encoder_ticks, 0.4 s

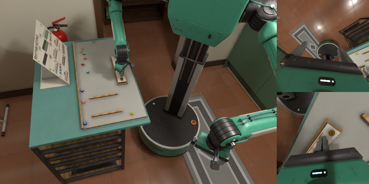R joints -35 58 -22 119 -150 60 132, 215 -395 52, -1 2 -100, 100 -2 -1, 3. L joints 57 41 -61 93 66 -95 44, 629 245 304, 0 1 -100, 0 -100 -1, 110. Torso joints 888. Base. Camera 1039 115 1063, -57 -26 -78, -48 87 6
1650,2713,1802,3397,345,2736,3553,3,2693,2519,1351,3105,2795,964,2547,110,888,0,0,2048

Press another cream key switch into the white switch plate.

1646,2719,1807,3403,349,2735,3554,18,2692,2518,1350,3105,2794,964,2547,110,889,0,0,2048
